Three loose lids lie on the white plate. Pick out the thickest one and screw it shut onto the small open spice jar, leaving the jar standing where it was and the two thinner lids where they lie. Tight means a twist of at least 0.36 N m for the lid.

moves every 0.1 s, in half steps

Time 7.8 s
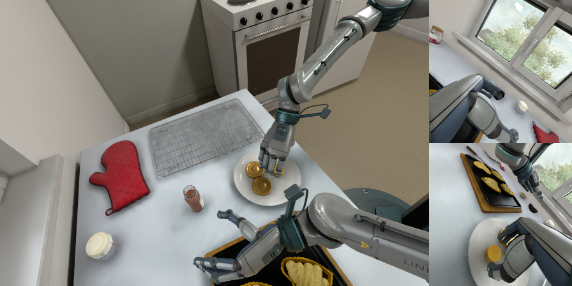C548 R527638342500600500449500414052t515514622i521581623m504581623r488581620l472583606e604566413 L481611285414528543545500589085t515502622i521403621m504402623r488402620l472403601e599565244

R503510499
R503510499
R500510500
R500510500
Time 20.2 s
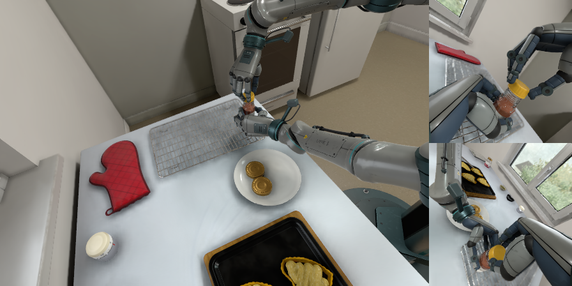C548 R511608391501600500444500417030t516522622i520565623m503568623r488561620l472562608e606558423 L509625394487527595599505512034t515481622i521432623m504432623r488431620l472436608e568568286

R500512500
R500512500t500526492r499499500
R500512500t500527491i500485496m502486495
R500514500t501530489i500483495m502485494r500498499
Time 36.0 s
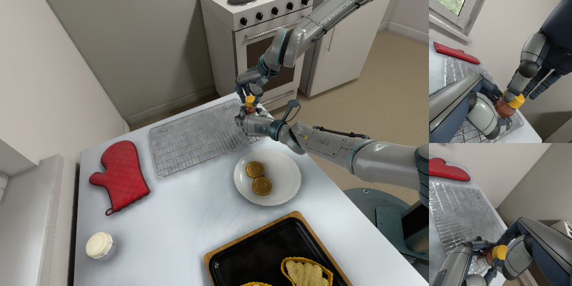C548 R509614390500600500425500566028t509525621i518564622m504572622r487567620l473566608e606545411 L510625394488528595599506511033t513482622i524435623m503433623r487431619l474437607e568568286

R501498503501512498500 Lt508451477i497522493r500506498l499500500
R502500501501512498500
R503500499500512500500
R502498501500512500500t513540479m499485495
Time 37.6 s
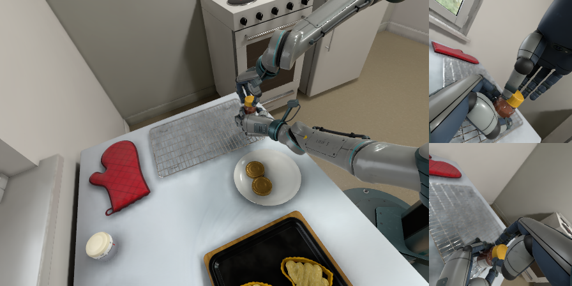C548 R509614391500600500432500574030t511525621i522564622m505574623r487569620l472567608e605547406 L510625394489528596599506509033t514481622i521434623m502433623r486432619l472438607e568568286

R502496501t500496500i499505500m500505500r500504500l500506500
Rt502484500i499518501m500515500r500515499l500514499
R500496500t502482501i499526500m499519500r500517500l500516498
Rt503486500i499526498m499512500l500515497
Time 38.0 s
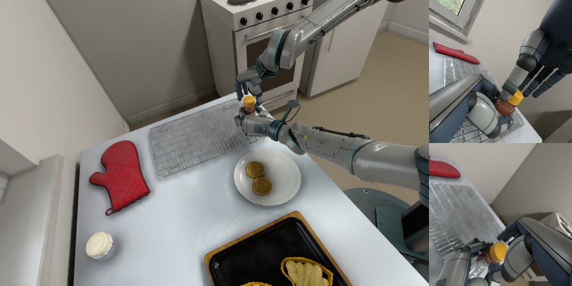C548 R509613391500600500433500574063t513510622i521585623m504591623r487585620l472582606e606546406 L509625394488528595599506510032t517481622i520433623m502433623r486433619l472438607e568568286

Rt502494500i500510499m499501500l500509497
Rt501499500i500499500m500495500
hold
hold
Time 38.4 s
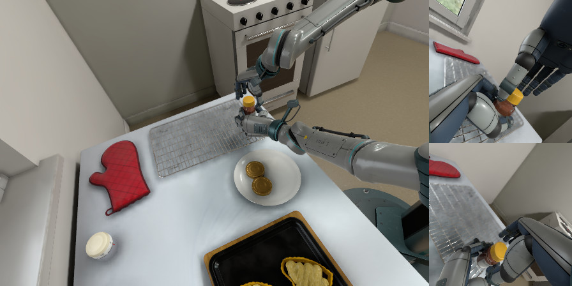C548 R509613390500600500433500574066t514507622i520589623m504588623r487588620l472588605e605546406 L510625394488528595599506510032t517480622i520433623m502433623r486433619l472438607e568568286

R504486500i501499500 Lt504453477i500527491
R510468503
R522446509500498500500
R536432513500494500500e525438544
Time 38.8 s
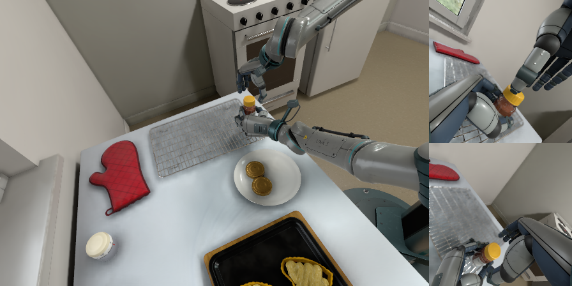C548 R512605392500600500432500573065t514507622i521588623m504588623r487588620l472588605e607541409 L509625394488527595599506510033t517481622i524434623m503433623r487432619l472438607e568568286

R550424521500484500500e540426567
R561430526500472500500e554428581 L501498498
R566436529501468498500e562436585 L493498487500494500500
R563448527501472498500e559456574 L485498472500486500500t503452477m502517493
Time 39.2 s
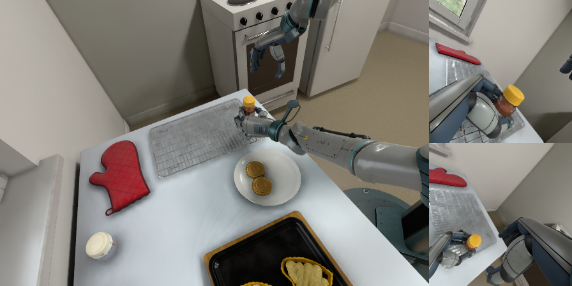C548 R525590397500600501419499559065t514507622i521588623m504588623r487588620l472588605e618526425 L508625392485527595599506514033t517481622i524434623m503433623r487432619l472438607e568568285

R550462521500478500500 L473500451500478500500
R532478512499484497500 L466502438500472500500
R514488507499492497500 L459500430500468500500
L460500428500466500500
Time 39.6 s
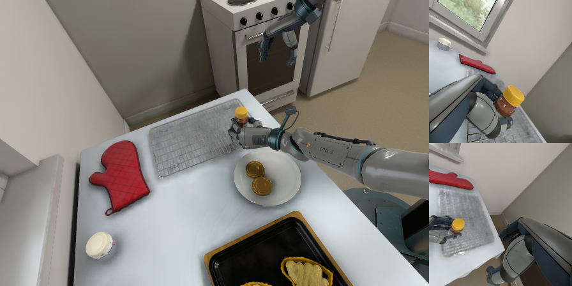C548 R531586400500600500414500551065t514507622i521588623m504588623r487588620l472588605e626521434 L500625378466528590594506534033t516481622i525434623m504433623r487431619l472438607e569566282

L460500428501466498500
R500500500 L460500428500466500500
L460500428500466500500
L459500430500466500500r501506499
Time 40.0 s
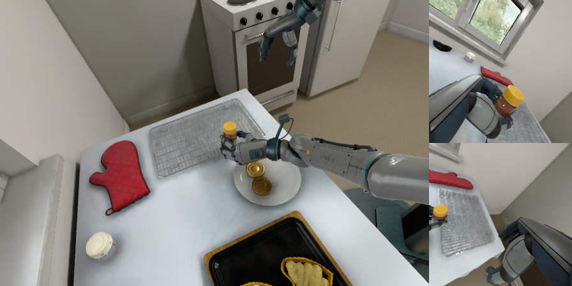C548 R531586400500600500414500551065t514507622i521588623m504588623r487588620l472588605e626521434 L490625362444527578582505557032t516481622i525434623m504433623r487431619l472438607e570565279

L458500432500468500500e504502493
L458500432500468500500e502506496
L459500430500466500500e499504502
L459498430500466500500
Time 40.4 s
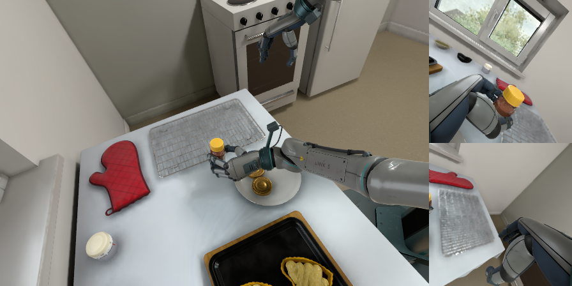C548 R531586399500600500414500551065t514507622i521588623m504588623r487588620l472588605e626521434 L480626347427528562566505575033t516481622i525434623m504433623r487431619l472438607e570566279

L459498430500466500500
L458500432500468500500
L458502432500472500500
L458504432500480500500
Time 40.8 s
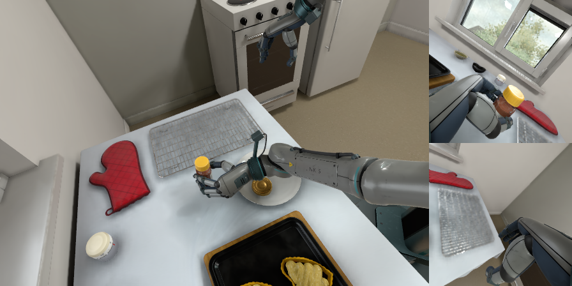C548 R531586400500600500414500551065t514507622i521588623m504588623r487588620l472588605e626521433 L470626331415527545548505588032t516481622i525434623m504433623r487431619l472438607e569566281

L460516433501488498500
L465530440t505452477i495527490r501507498
L478534460
L487534478
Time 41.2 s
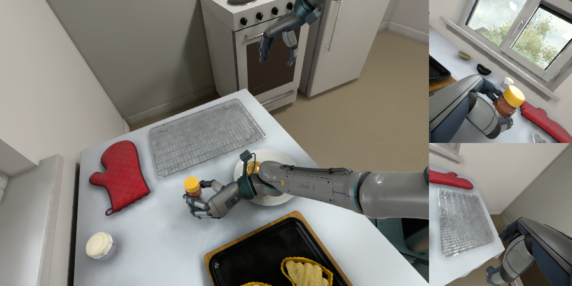C548 R531586399500600500414500551065t514507622i521588623m504588623r487588620l472588605e626521433 L464632320414528542545505589032t515481622i527435623m505433623r488431619l472438607e570570281

L496524491
L499516497
Lt506452477i492527490
L500502500
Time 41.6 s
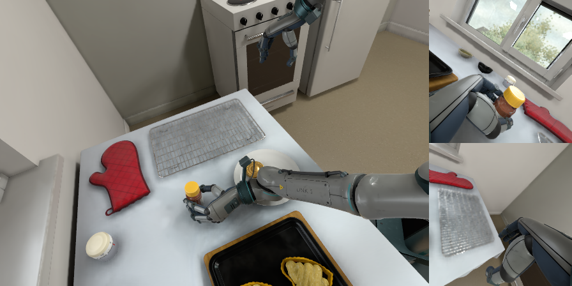C548 R531586400500600500414500551065t514507622i521588623m504588623r487588620l472588605e626521433 L463635319414528542545505589032t515482622i527436623m505433623r488431619l472438607e569572282

hold
hold
Lt507451477i493528489r500506499
L499500497504500497500
L497500496506500496500
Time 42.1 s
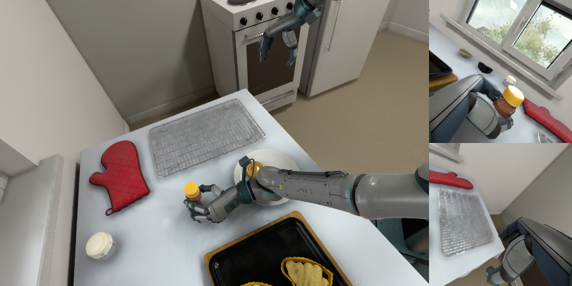C548 R531586400500600500414500551065t514507622i521588623m504588623r487588620l472588605e626521433 L463635319414528542545503589033t516482622i521435623m504434623r488433619l472438607e569572282

L497500496507500495500i499526491r501505499
L498502499505500494500
L500504500
L501504498t504451477i496528490r500505499
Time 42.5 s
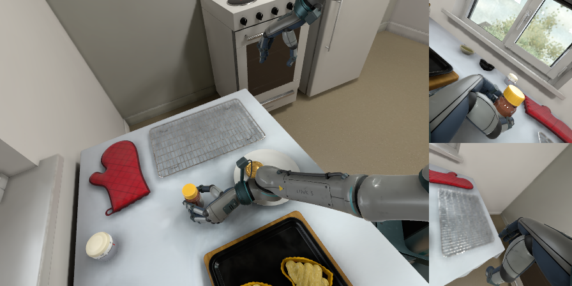C548 R531586400500600500414500551065t514507622i521588623m504588623r487588620l472588605e626521433 L463636319415530543545499589032t518482622i525435623m504434623r489433619l472438607e570572281

L501504498
L500500500
Lt503452477i503525492
hold
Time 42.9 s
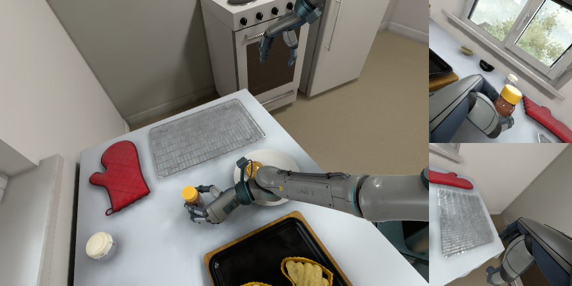C548 R531586399500600500414500551065t514507622i521588623m504588623r487588620l472588605e626521433 L463635318415529543545499589032t518481622i517434623m503434622r488435619l472438607e570572281

hold
Lt502452477i499528490
hold
Lt500466489i500519495m501511496r500503499
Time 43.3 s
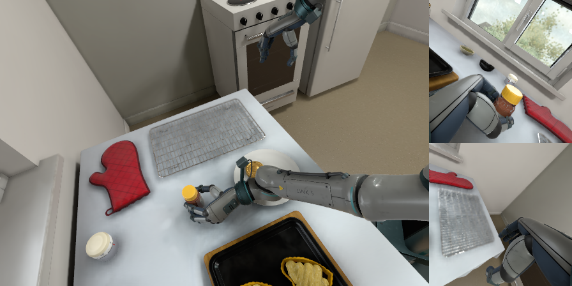C548 R531586400500600500414500551065t514507622i521588623m504588623r487588620l472588605e626521433 L463635318415529543545499589032t517481622i515434622m503435622r488435619l472438607e570572281

L502506501t500492498i506506499m501502499r501500500
Lt501502500i506499500m501498500r500498500l500498500
L501502498t500503500i502496500m500496500r500496500l500496500
Lt500504499i502492500m500493500r500493500l500491500
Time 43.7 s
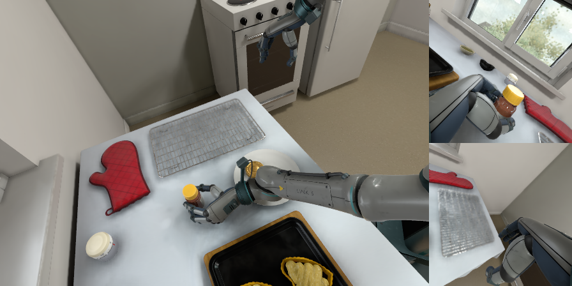C548 R531586400500600500414500551065t514507622i521588623m504588623r487588620l472588605e626521434 L463636319415530543545499589038t519485622i522432623m504432623r488433619l472436607e570572281

L501500498t498513499i501479500m500481500r500485501l498479498
Lt497522498i500475499m500475500r500477501l499474495
Lt497516499i499480498r500480500
L505498498t498505500r500486499l501488496
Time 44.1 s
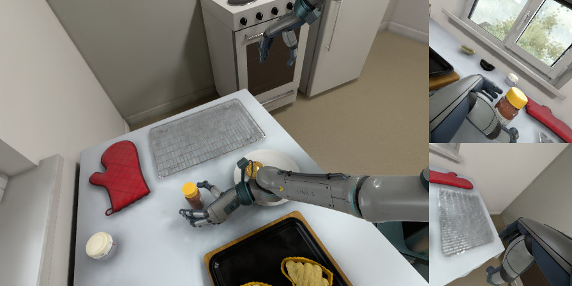C548 R531586400500600500414500551065t514507622i521588623m504588623r487588620l472588605e626521433 L463636318415530543545499589080t516503621i522408622m504409623r488411620l471411604e570572281

L517496493t499497501l501495498
L532490485i499500500
L554482473
L567472464t500499500
